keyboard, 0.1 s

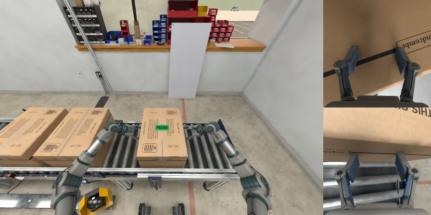R 171 705 445, -65 71 28, 0 -36 93, 68. L -163 702 445, 65 70 27, 0 -36 93, 68. Base. Head 0 44. Camera 1527, 0 70 71, 100 0 0

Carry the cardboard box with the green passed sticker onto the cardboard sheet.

R> a2 r5 x1 L> d2 r5 s1 x1
